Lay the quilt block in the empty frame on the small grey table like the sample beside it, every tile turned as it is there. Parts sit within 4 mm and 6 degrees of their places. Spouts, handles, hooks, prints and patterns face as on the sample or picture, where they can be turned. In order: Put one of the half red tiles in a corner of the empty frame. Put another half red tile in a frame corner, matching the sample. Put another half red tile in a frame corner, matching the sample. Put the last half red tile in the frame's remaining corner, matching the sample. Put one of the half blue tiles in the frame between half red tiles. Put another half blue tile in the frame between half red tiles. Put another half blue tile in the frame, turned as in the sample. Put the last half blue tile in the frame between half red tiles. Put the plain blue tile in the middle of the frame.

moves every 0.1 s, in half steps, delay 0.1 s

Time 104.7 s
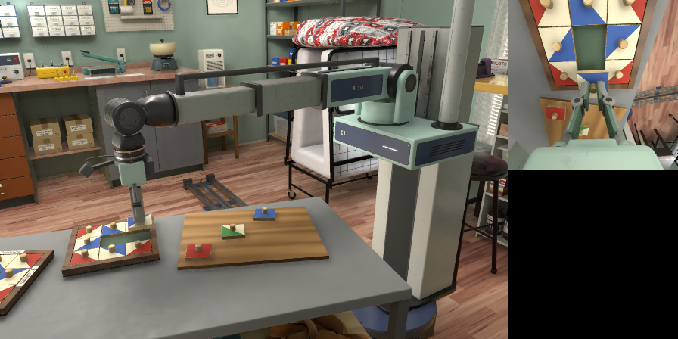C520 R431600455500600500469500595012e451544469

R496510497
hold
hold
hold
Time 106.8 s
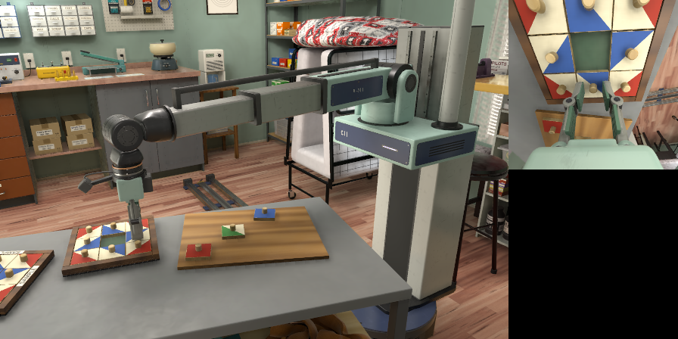C520 R430608455500600500470500595031e451550469

R513464504
R524464508500504500500
R548470518500506500500
R572480526500510500500
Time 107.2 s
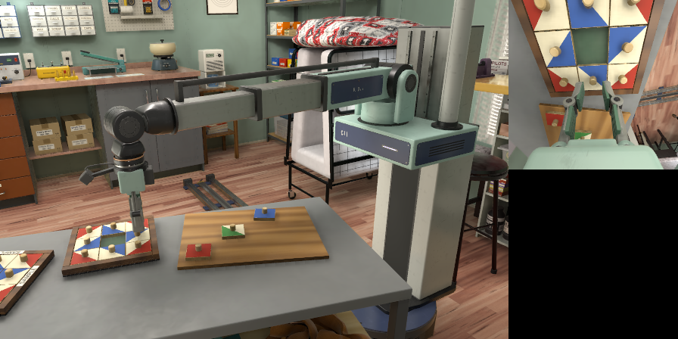C520 R433602456500600500471500596031e454544470

R598488537500514500500
R619492542500518500500
R631496549500520500500
R637498553500520500500
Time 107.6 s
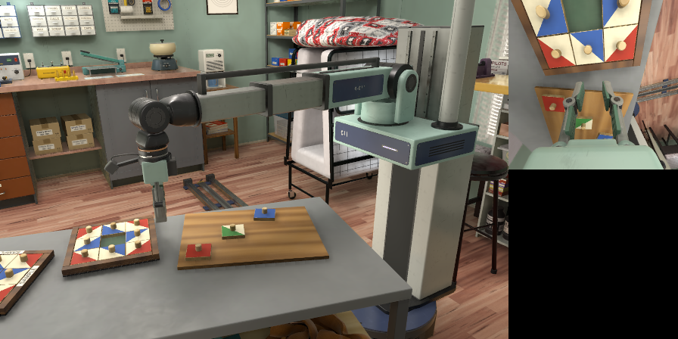C520 R447600461500600500478500598031e467543475

R639500552500520500500
R641500551500520500500
R641500551500520500500
R639500552499520498500
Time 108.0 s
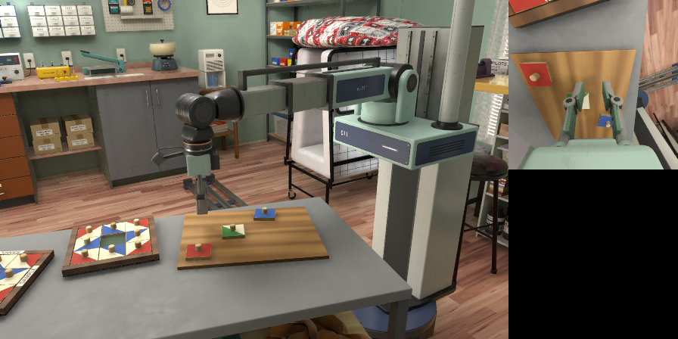C520 R470600469499600500490500599031e490543485

R634500550501520497500
R626500548501518497500
R604504541502514499500
R581506530500512500500
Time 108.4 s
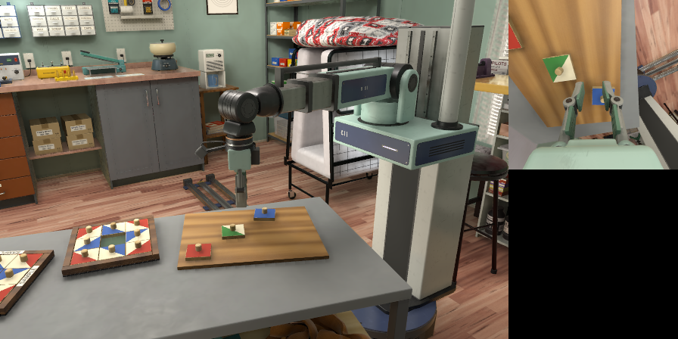C520 R495600479500600500502500600031e516543496

R550510519
R530512509
R512512505
hold
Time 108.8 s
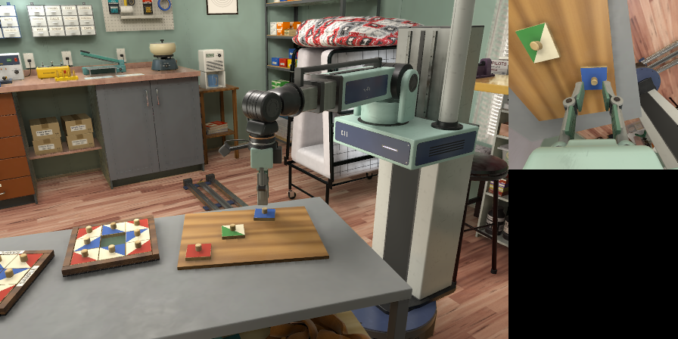C520 R504601482499600500506500600031e522544499

R500504500
R500502500
hold
hold
hold
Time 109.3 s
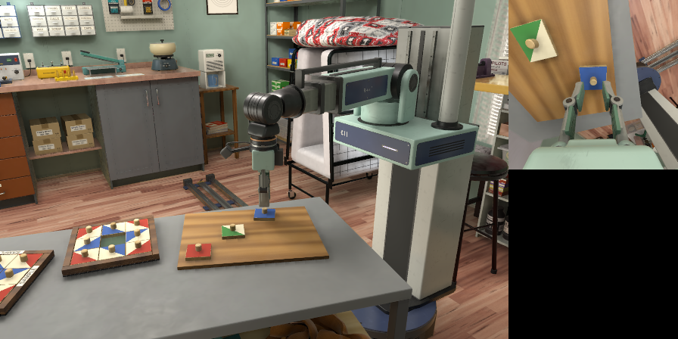C520 R504602482500600500506500600031e522545499

R500512500
R500524500
R500532500
R500530500
R500522500
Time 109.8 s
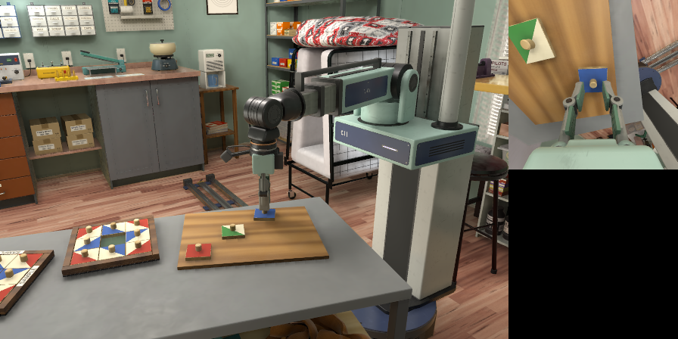C520 R504606482500600500506500600031e522549499

R500514500500502500469
R500508500
hold
hold
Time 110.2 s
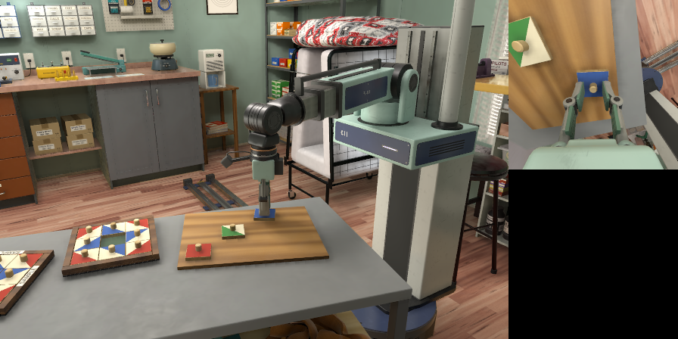C520 R504608482500600500507500600018e522550499

hold
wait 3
R500496500
R500488500
R497476499
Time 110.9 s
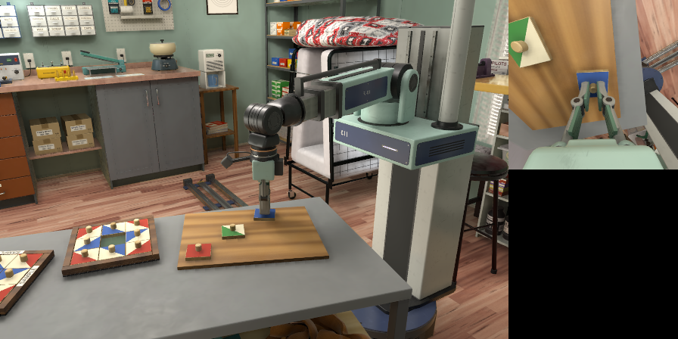C520 R504608482500600500507500600012e522550499

R495468498500498500500
R487462496
R476462492500496500500
R452466482500494500500
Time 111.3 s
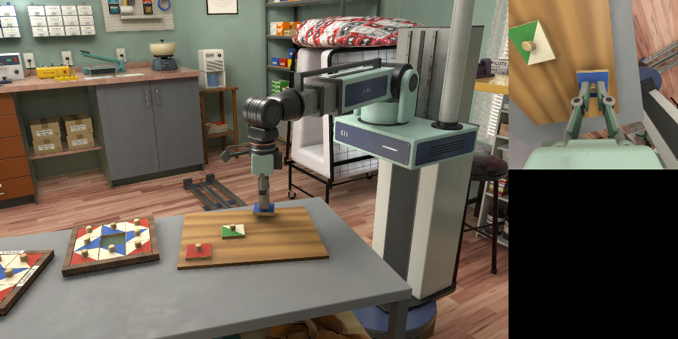C520 R503603482500600500506500600012e521545499

R428476474500492500500
R399486462500488500500
R381492456500486500500
R367494451500484500500
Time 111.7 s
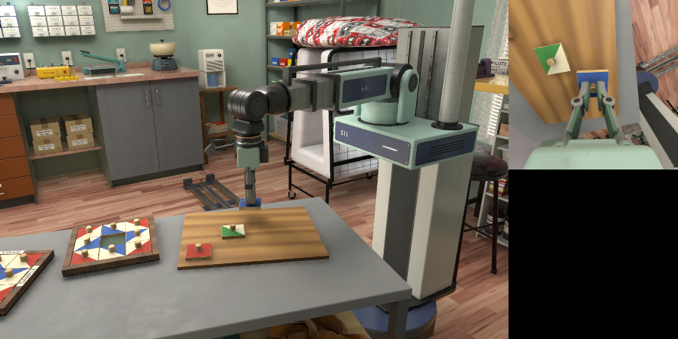C520 R491599477500600500501500600012e507542493

R361498448500482500500
R359498449500482500500
R358500447501482502500
R359500449501482502500
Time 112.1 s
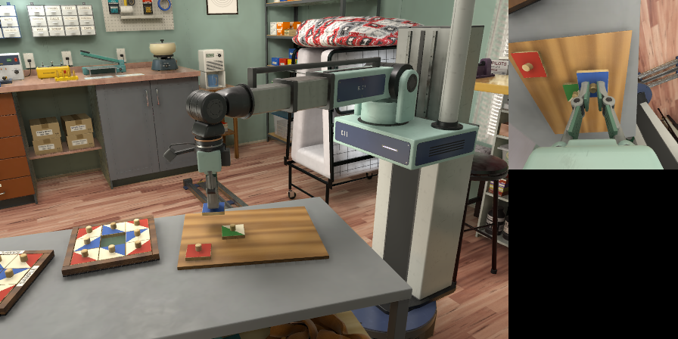C520 R470598470501600500492500600012e489542485

R359500449499482503500
R359500449498484501500
R359500449498484501500
R363500449500484500500
